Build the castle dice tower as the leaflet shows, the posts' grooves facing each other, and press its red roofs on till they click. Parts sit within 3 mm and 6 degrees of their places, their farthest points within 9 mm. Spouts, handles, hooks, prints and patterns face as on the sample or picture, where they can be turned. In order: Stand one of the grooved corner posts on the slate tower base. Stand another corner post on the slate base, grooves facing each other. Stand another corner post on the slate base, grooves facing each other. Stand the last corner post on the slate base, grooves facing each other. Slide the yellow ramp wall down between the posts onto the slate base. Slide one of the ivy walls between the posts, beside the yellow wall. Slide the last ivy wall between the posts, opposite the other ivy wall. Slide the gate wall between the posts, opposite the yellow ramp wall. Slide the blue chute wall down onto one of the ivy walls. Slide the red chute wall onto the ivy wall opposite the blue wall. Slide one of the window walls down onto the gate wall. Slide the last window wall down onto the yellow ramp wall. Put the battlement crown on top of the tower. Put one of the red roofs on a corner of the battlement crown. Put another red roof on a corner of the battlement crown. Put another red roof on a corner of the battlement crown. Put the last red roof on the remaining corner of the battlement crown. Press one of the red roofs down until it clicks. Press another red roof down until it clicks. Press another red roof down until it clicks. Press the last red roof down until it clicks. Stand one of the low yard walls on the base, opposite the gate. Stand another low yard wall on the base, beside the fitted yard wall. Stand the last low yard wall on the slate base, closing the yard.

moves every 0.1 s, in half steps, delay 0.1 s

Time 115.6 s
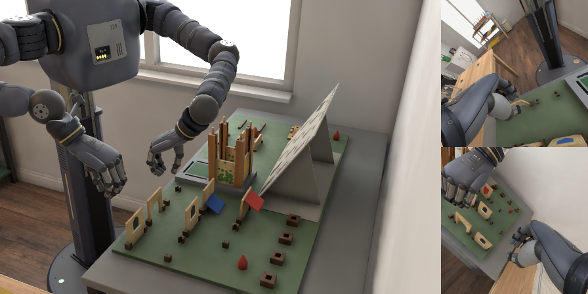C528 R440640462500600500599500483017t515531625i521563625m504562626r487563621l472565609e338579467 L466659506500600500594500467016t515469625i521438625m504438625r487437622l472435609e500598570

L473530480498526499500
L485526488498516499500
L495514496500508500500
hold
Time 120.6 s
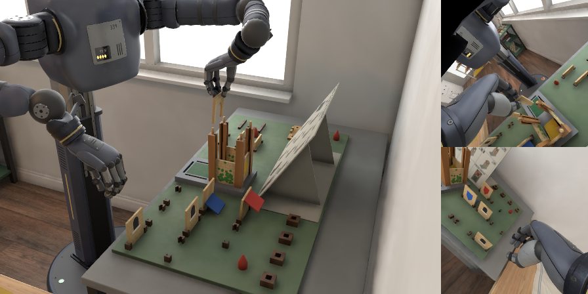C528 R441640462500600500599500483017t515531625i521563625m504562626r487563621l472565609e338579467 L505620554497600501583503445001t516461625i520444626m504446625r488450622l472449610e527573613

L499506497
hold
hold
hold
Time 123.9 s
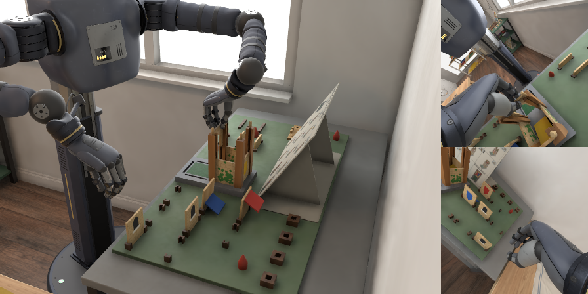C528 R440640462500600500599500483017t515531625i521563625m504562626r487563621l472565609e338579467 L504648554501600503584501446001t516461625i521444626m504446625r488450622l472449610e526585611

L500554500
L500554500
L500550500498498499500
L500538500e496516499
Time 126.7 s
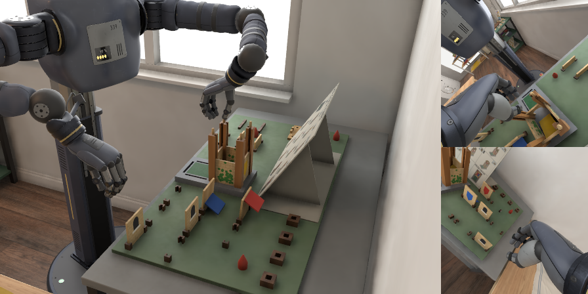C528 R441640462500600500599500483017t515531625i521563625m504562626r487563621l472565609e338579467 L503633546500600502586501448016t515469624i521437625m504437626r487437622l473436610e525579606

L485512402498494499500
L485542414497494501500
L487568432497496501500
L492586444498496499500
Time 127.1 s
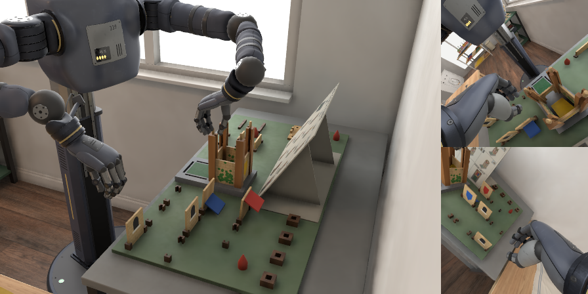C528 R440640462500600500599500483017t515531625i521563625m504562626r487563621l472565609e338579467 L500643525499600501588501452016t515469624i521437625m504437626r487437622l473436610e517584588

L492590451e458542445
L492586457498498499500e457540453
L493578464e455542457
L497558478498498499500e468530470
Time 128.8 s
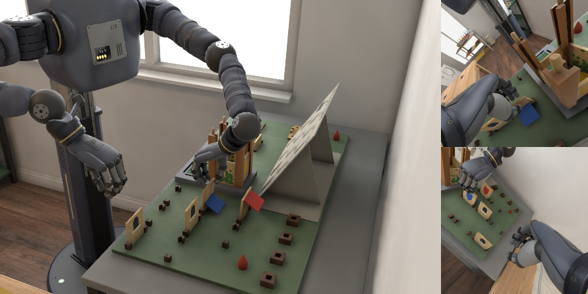C528 R441640462500600500599500483017t515531625i521563625m504562626r487563621l472565609e338579467 L499669515500600500589501454016t515469624i521437625m504437626r487437622l473436610e502599572

hold
hold
Lt500496500i500504500m500505500r500505500l500505500
Lt500495500i500505500r500506500l500506500
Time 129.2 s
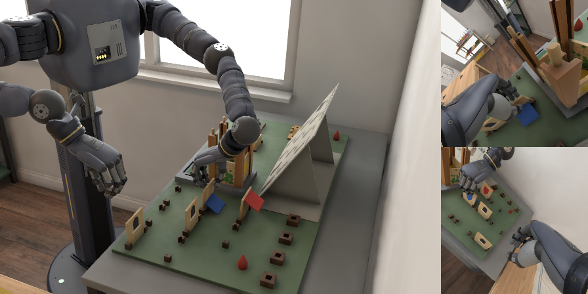C528 R441640462500600500599500483017t515531625i521563625m504562626r487563621l472565609e338579467 L499670515500600500589500454015t515468624i521438625m504439626r487438622l473437610e502599572

Li500505500m500506500r500506499l500506500
Lt500496500i500505500m500506500r500506499l500506500
Lt500496500i500505500m500506500r500506500l500506500
L502500501t500496500i500500499m500501499
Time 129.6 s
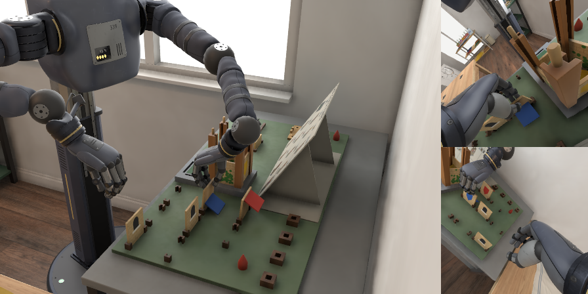C528 R440640462500600500599500483017t515531625i521563625m504562626r487563621l472565609e338579467 L498670515500600500589500454005t515463624i521443626m504445626r487445621l473444610e502599572

Lt500498499i500503499m500502499r500505500l500504499
Lt501493497i499505498m500503498r500502499
Lt501489496i499509498m500506498r501504498
Lt501487495i499509497
hold
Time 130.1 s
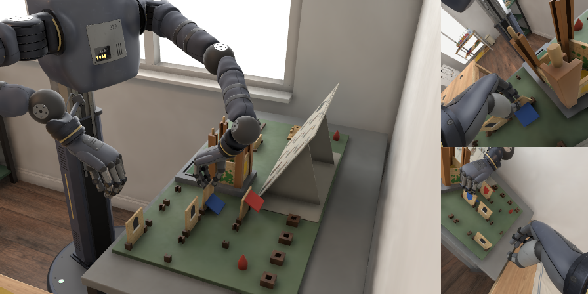C528 R440640462500600500599500483017t515531625i521563625m504562626r487563621l472565609e338579467 L498670515499600500589501454002t515462624i521445626m504446626r488448622l473449609e502599572

Lr501503499
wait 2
L503484499
L503466499
L501444503498498499500
L502430507500492500500
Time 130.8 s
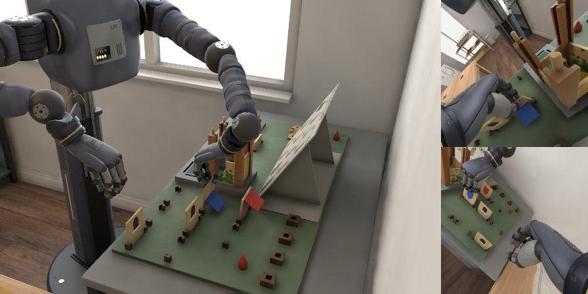C528 R441640462500600500599500483017t515531625i521563625m504562626r487563621l472565609e338579467 L499665515500600500589500454001t515462624i521445625m504446626r488449622l473449609e506596574

L503418510500482500500e540454533
L504416514500474500500e545450543
L504416518501468503500
L506420519501464503500
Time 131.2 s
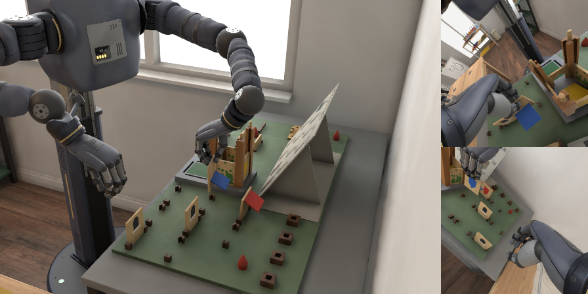C528 R440640462500600500599500483017t515531625i521563625m504562626r487563621l472565609e338579467 L500647518500600500595500468001t515462624i521445626m504447626r488449622l473449609e515586584

L506424519499464502500
L506428519499464502500e532466555
L506436519501464503500e527464551
L506448519501464503500
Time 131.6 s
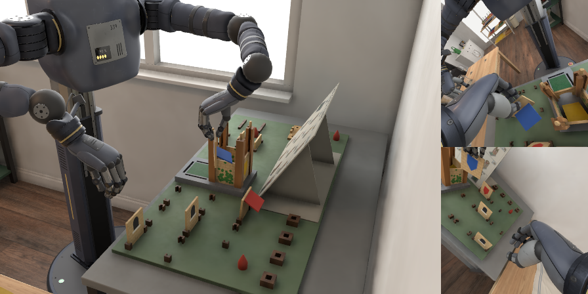C528 R441640462500600500599500483017t515531625i521563625m504562626r487563621l472565609e338579467 L501629522499600500600501499001t515462624i521445626m504447626r488449622l473449609e522579596

L504460518499464502500
L507466517499466502500
L506472519499466502500
L506478519500464500500
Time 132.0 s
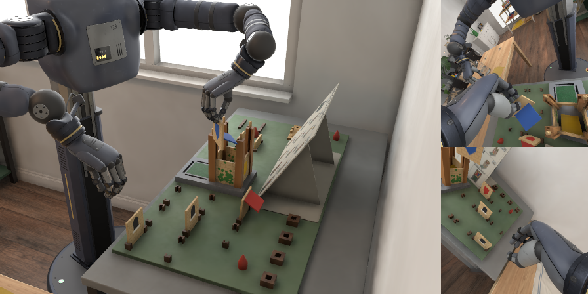C528 R441640462500600500599500483017t515531625i521563625m504562626r487563621l472565609e338579467 L502621526498600499596502526001t515462624i521445626m504447626r488449622l473449609e526575608

L506482519500464500500
L506482519499464502500e510486552
L506484519499464502500e507480553
L506488519499466502500
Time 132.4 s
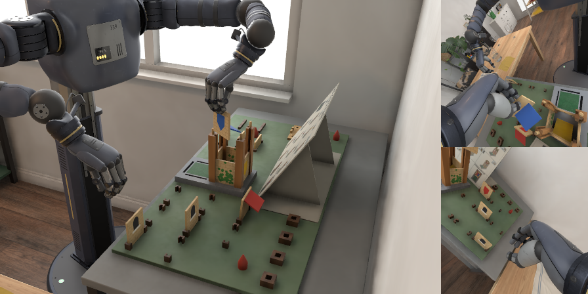C528 R441640462500600500599500483017t515531625i521563625m504562626r487563621l472565609e338579467 L503617530498600498587503549001t515462624i521445626m504447626r488449622l473449609e528572619

L504490518499466502500
L505490516500464500500
L506494519500464500500
L506496519500464500500
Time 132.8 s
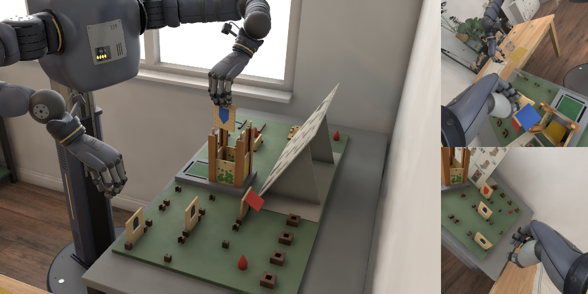C528 R441640462500600500599500483017t515531625i521563625m504562626r487563621l472565609e338579467 L504616534498600497570503571001t515462624i521445626m504447626r488449622l473449609e528570630

L505506516498466499500
L504520514498472499500
L503526510500484500500e499502516
L501526503e500502506
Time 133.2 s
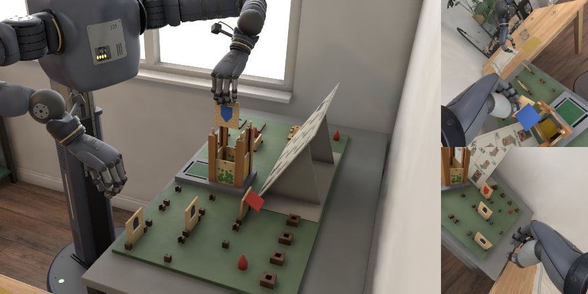C528 R440640462500600500599500483017t515531625i521563625m504562626r487563621l472565609e338579467 L505618537499600496552504585001t515462624i521445626m504447626r488449622l473449609e527570637

L500516500
L500506500500500500500
hold
hold
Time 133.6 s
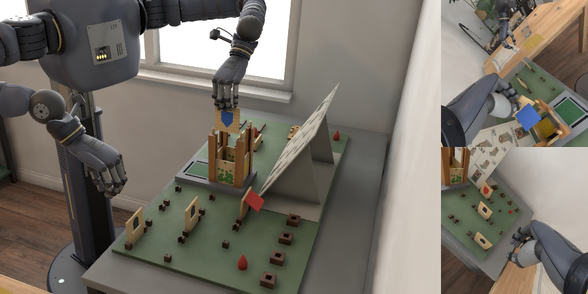C528 R441640462500600500599500483017t515531625i521563625m504562626r487563621l472565609e338579467 L506621537499600496551504586001t515462624i521445626m504447626r488449622l473449609e527570637

hold
Lt500488496i500508497r500502499
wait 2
L499506497502498501500
L498514495
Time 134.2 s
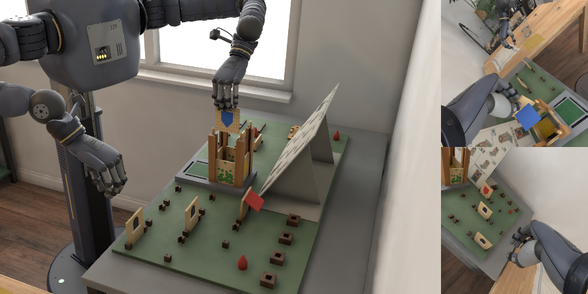C528 R441640462500600500599500483017t515531625i521563625m504562626r487563621l472565609e338579467 L506621537498600496551504586001t515462624i521445626m504447626r488449622l473449609e528570637

L499516496501498498500
L501512498501498498500
L498508499
hold
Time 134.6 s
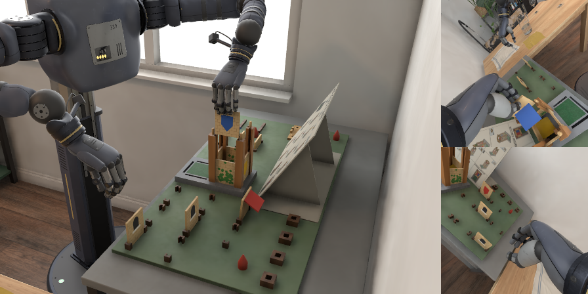C528 R441640462500600500599500483017t515531625i521563625m504562626r487563621l472565609e338579467 L505624537499600497550503587001t515462624i521445626m504447626r488449622l473449609e528571636

L500504500
L500504500
L500504500
L500504500
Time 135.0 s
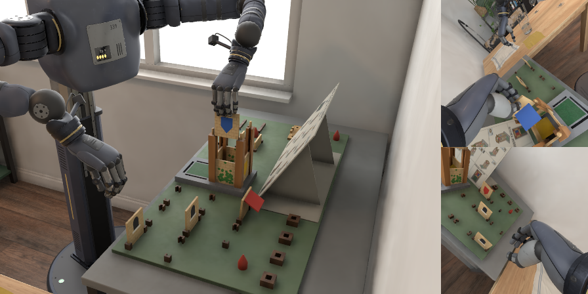C528 R441640462500600500599500483017t515531625i521563625m504562626r487563621l472565609e338579467 L505625537499600497550503587001t515462624i521445626m504447626r488449622l473449609e528571636

L499504502
L499504502
hold
hold
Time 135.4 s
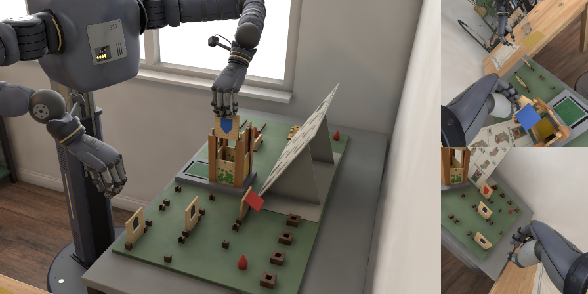C528 R441640462500600500599500483017t515531625i521563625m504562626r487563621l472565609e338579467 L505626537499600497550503587001t515462624i521445626m504447626r488449622l473449609e528572636

hold
L500516500
L500534500
L499546502502502501500
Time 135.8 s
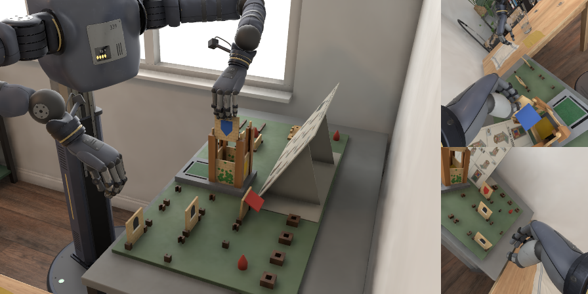C528 R440640462500600500599500483017t515531625i521563625m504562626r487563621l472565609e338579467 L505630537499600497550503587001t515462624i521445626m504447626r488449622l473449609e528574636

L501552503e501520496
L501556503500502500500e501520492
L500552500e501516492
L500540500e500514494
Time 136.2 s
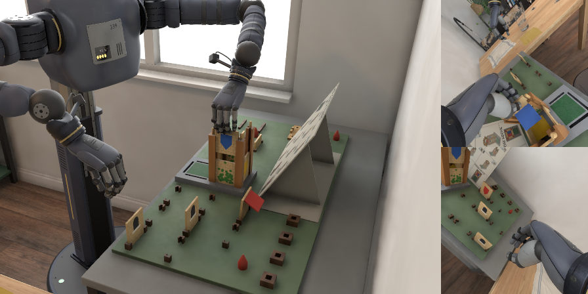C528 R441640462500600500599500483017t515531625i521563625m504562626r487563621l472565609e338579467 L505642537499600498551502586001t515462624i521445626m504447626r488449622l473449609e528578634

L500524500t499491497i500506498m500503499
L499512502t500497499i500502499m500501499r500501500
Lt500501500i500499500m500499500r500499500l500499500
Lt500502500i500498500m500498500r500498500l500498500
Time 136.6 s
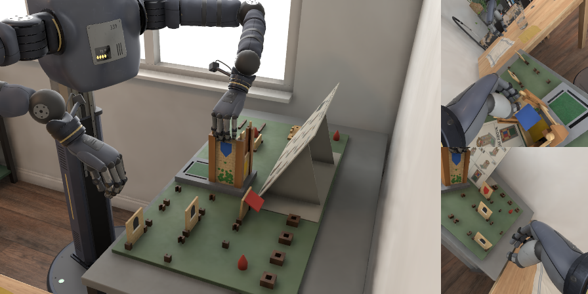C528 R441640462500600500599500483017t515531625i521563625m504562626r487563621l472565609e338579467 L505645537499600498551502586004t515463624i521443626m504446626r488449622l473448609e528579634

Lt500503500i500497500m500497500r500496500l500496500
Lt500504500i500496500m500495500r500495500l500495500
Lt500505500i500495500m500493500r500490500l498490500
Lt500503500l499491500
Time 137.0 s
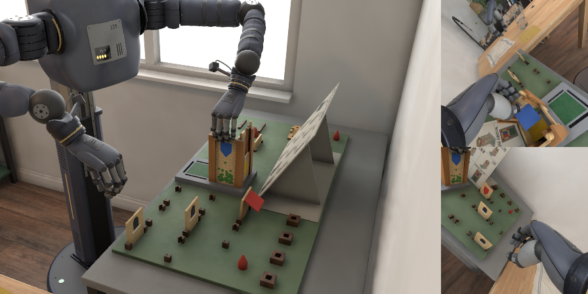C528 R441640462500600500599500483017t515531625i521563625m504562626r487563621l472565609e338579467 L505645537499600498551502586012t515467624i521439626m504441626r488443622l473442609e528579634

Ll500493500
hold
hold
hold
L500484500
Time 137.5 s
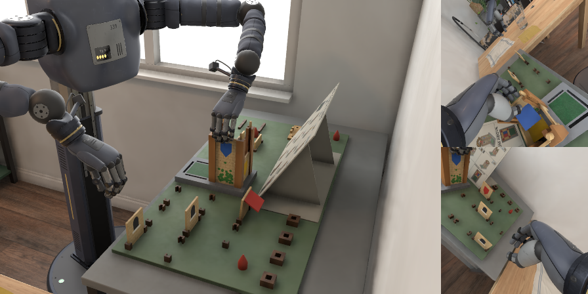C528 R441640462500600500599500483017t515531625i521563625m504562626r487563621l472565609e338579467 L505645537499600498551502586016t515469624i521437626m504438626r488437622l473435609e528579634

L501464498
L502448494500496500500
L505446491502488501500t500504501i500496500m500496500r500496500l500495500
L510460482503476499500t500513501i500488500m500487500r500487500l500487500
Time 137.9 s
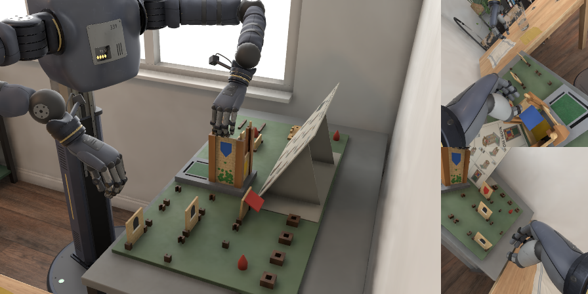C528 R441640462500600500599500483017t515531625i521563625m504562626r487563621l472565609e338579467 L506637536499600498549502587017t515469624i521437626m504438626r488437622l473435609e528575635

L513482475503468499500t500520501i500480500m500481500r500481500l499483501
L514498471503464499500t500516500m500484500l501488500e499474478
L515504469503462499500m500491499r500491500e498474474
L515506469503462499500l500496500e498478474
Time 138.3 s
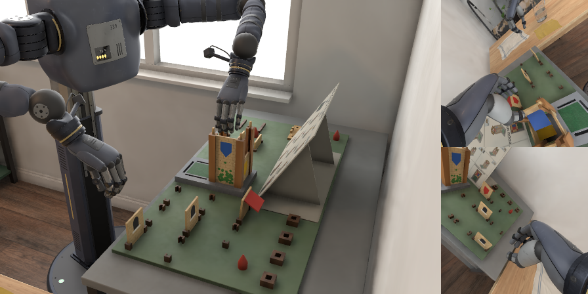C528 R441640462500600500599500483017t515531625i521563625m504562626r487563621l472565609e338579467 L509633531500600500526500597055t515488625i521418626m504418626r488418622l473418609e528570630

L514506471503464499500
L514506471502464501500
L516508472502462501500l500499500
L516508472503462499500
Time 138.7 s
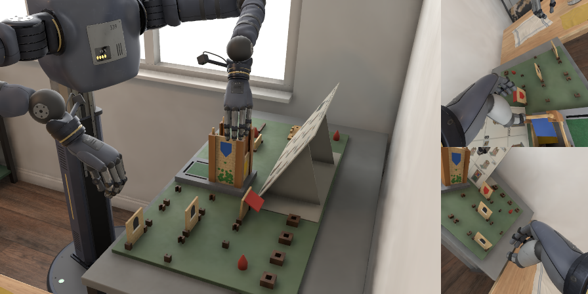C528 R440640462500600500599500483017t515531625i521563625m504562626r487563621l472565609e338579467 L512635524499600502498498600058t515489625i521417626m504417625r487416622l472414609e527567623

L514510471503464499500
L514512471502464501500
L514514471502462501500
L516514472502462501500e493500459
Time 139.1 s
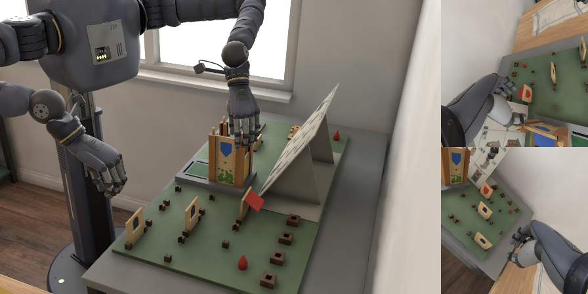C528 R440640462500600500599500483017t515531625i521563625m504562626r487563621l472565609e338579467 L516638517498600504466496594058t515490625i521417626m504417625r487416622l473414609e527568615

L516516472502464501500e490500454
L514516471502464501500
L514516471502464501500
L516514472502464501500
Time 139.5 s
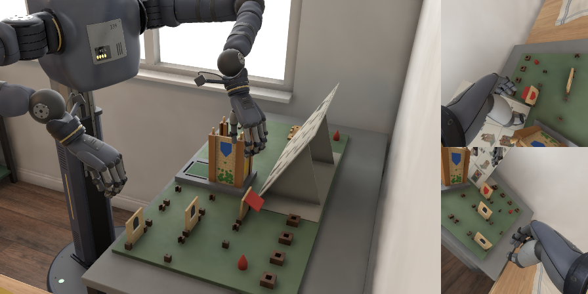C528 R441640462500600500599500483017t515531625i521563625m504562626r487563621l472565609e338579467 L520641511496600505441494581058t515490625i521417626m504417625r487416622l473414609e524569605

L514516471502464501500
L514516471502464501500
L515516474502464501500
L515518474502464501500e477510450
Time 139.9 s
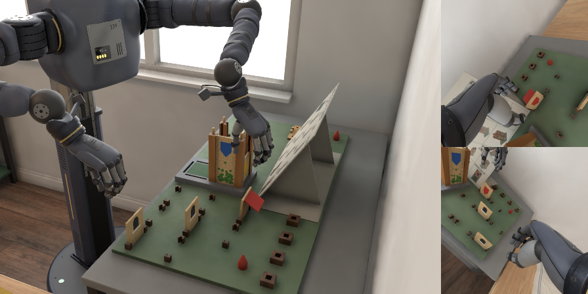C528 R441640462500600500599500483017t515531625i521563625m504562626r487563621l472565609e338579467 L523644505494600505424492564058t515489625i521417626m504417625r487416622l473414609e521572594

L514522471501464503500e475510451
L514530473501466503500
L512544479502470501500
L508558488500482500500
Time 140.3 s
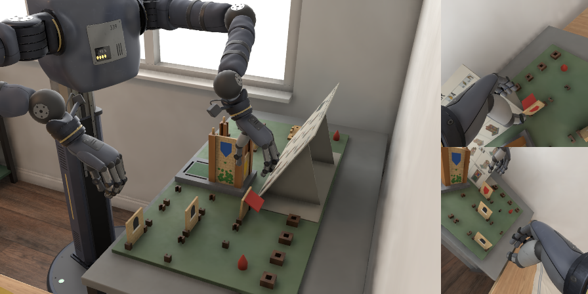C528 R440640462500600500599500483017t515531625i521563625m504562626r487563621l472565609e338579467 L526652499490599504408490539058t515489625i521417626m504417625r487416622l473414609e515577584

L503564497
L499554502
L499536502
L500516500
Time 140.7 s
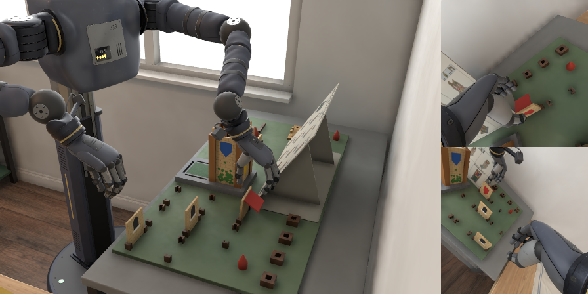C528 R441640462500600500599500483017t515531625i521563625m504562626r487563621l472565609e338579467 L527663498490599504407490536058t515489625i521417626m504417625r487416622l473414609e514584582

hold
hold
hold
hold
L502510501502500501500
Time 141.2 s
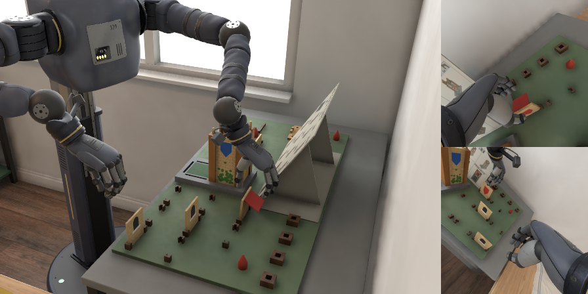C528 R441640462500600500599500483017t515531625i521563625m504562626r487563621l472565609e338579467 L527664498490599503408490537058t515489625i521417626m504417625r487416622l473414609e514585582

L502522501503500503500
L501528498
L503530499501500503500e492514493
L500534500e491516490
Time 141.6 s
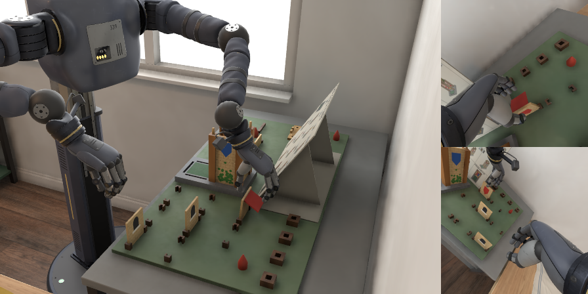C528 R441640462500600500599500483017t515531625i521563625m504562626r487563621l472565609e338579467 L527669498489599505408488536058t515489625i521417626m504417625r487416622l473414609e512588580

L500532500e492518493
L500526500
L500520500
hold
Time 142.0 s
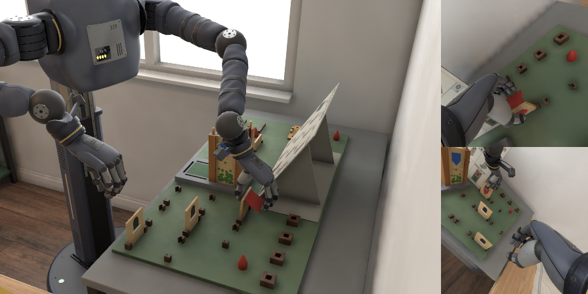C528 R441640462500600500599500483017t515531625i521563625m504562626r487563621l472565609e338579467 L527675498488599505408487537058t515489625i521417626m504417625r487416622l473414609e510592579

hold
hold
Lt500496500i500505500m500505501r500505500l500504500
hold
Lt500496500i500505500m500505500r500505500l500504500
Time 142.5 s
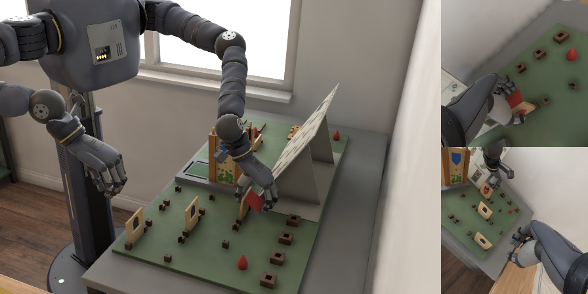C528 R441640462500600500599500483017t515531625i521563625m504562626r487563621l472565609e338579467 L527676498488599505408487537054t515488625i521419626m504419626r487419622l473416609e510592579

Lt500496500i500505500m500506500r500505500l500504500
Lt500496500i500506500m500506500r500506500l500504500
Lt500501500i500506500m500501500r500506500l500504500
Lt500495499i499502499m500501499r500502500l500506500
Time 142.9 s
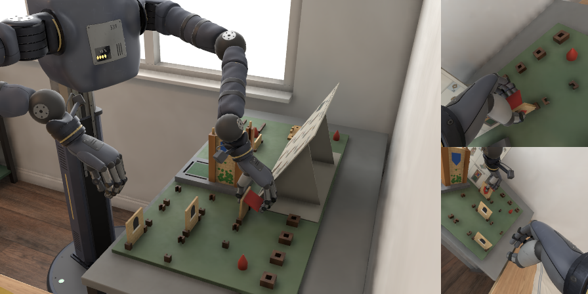C528 R441640462500600500599500483017t515531625i521563625m504562626r487563621l472565609e338579467 L527676498488599505408487537047t515487625i521425626m504424626r487425622l473422609e510592579

Lt500488498i499503499m500501499
Lt501482497i500505499m500503499r500502499
Lt501485498i500506499m500504499
Lt501485498i500508499m500506499l500502500
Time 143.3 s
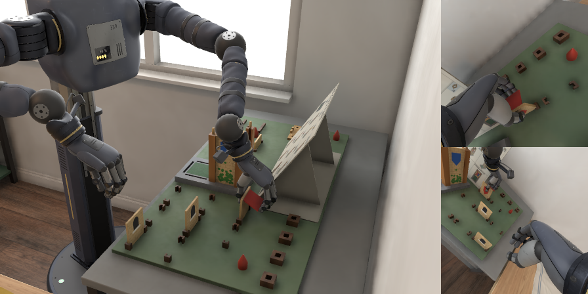C528 R441640462500600500599500483017t515531625i521563625m504562626r487563621l472565609e338579467 L527676498488599505408487537045t515484624i521424625m504424625r487425622l473427609e510592579

Lr500502500
hold
hold
L500484500
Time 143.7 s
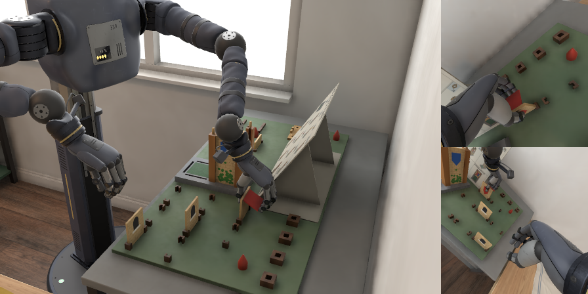C528 R441640462500600500599500483017t515531625i521563625m504562626r487563621l472565609e338579467 L527676498488599505408487537045t515484624i521425625m504425625r487425622l473428609e510592579

L500466500
L500446500
L500432500
L502428501t499488498i500507499m500504499r501505499l500503500e513454513
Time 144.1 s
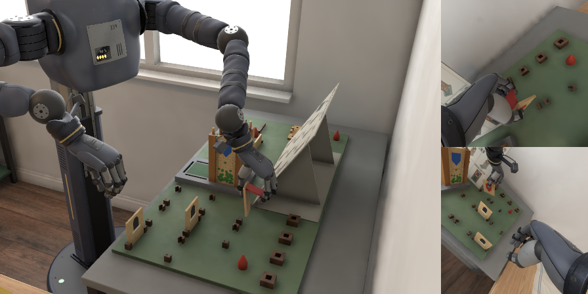C528 R441640462500600500599500483017t515531625i521563625m504562626r487563621l472565609e338579467 L527665498488599505408487537034t516478624i521428625m504429624r487425622l473428609e513586581

L499428502i500508499m500503500r501505499e511452512
L497426508500504500500t500489498i500509499e515456518
L497426514500512500500e518454527
L495430528500522500500r500504499e524454540
